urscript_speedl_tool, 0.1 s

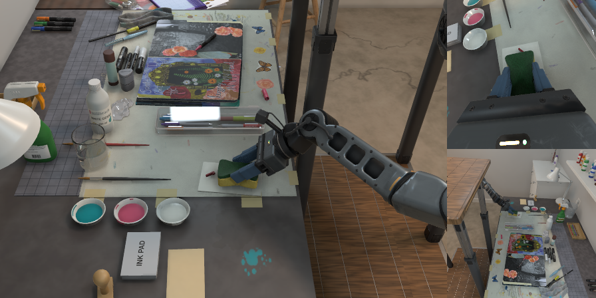R 39 856 870, -76 64 8, 11 1 99, 45. Camera 1643, 0 67 74, 100 0 0

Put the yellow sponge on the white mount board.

speedl(in_tool([0.000, 0.000, 0.000, 0.00, 0.00, 0.00]), a=5)
rq_move(26)
